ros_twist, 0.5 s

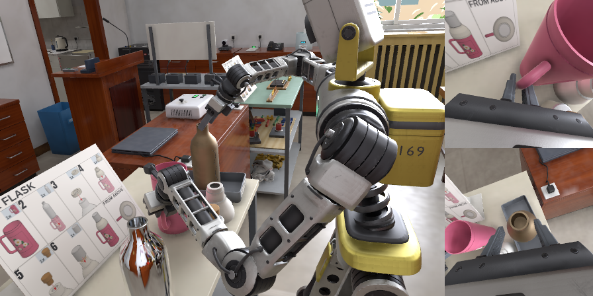R 472 -296 1058, 60 -10 -80, -17 -99 0, 62. L 531 6 891, 44 -42 -79, -69 -72 0, 14. Base. Camera 126 748 1441, 25 -88 -40, -97 -25 -6

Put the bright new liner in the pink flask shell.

right_twist: {linear: {x: -0.119, y: 0.129, z: -0.067}, angular: {x: 0.01, y: 0.03, z: 0.32}}
right_gripper: {position: 0.069}
left_twist: {linear: {x: 0.000, y: 0.000, z: 0.000}, angular: {x: 0.00, y: 0.00, z: 0.00}}
left_gripper: {position: 0.000}
cmd_vel: {linear: {x: 0.000, y: 0.000}, angular: {z: 0.000}}
